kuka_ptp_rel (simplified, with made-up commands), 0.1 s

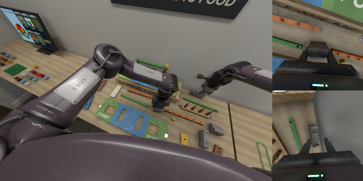R joints 100 60 -123 85 -53 -7 -134, 573 -429 93, 31 -12 -94, 88 -34 33, 47. L joints 91 -13 -120 74 -61 9 -5, 419 -114 37, 0 0 -100, -8 -100 0, 56. Torso joints 758. Base. Head 8 56. Camera 127 6 656, 55 8 -83, 13 -99 0

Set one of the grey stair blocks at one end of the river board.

R: PTP_REL {A1 0.02, A2 -0.04, A3 0.01, A4 0.04, A5 -0.05, A6 -0.04, A7 0.06}
L: PTP_REL {A1 2.12, A2 2.99, A3 0.07, A4 4.74, A5 0.42, A6 -0.14, A7 -3.16}
L: GRIP(45.7)
